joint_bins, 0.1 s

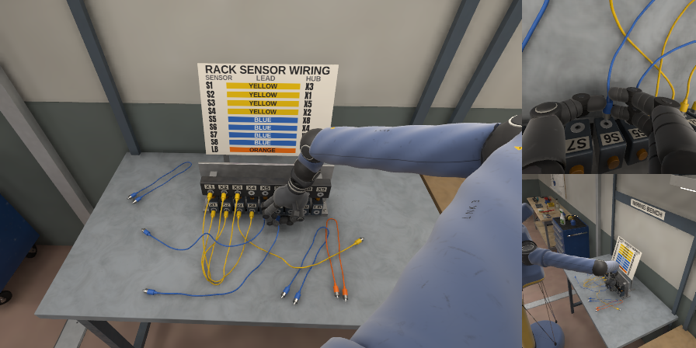R joints 94 51 -122 96 -49 11 46, 755 -330 36, -1 29 -96, 1 96 29, 4, tips 0 -16 158, 15 8 161, -15 13 161. Torso joints 836. Base. Camera 157 -264 853, 72 -1 -70, -2 -100 0

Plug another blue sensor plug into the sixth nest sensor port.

128 129 129 128 129 127 128 0 128 128 128 128 128 128 128 128 128 128 128 128 128
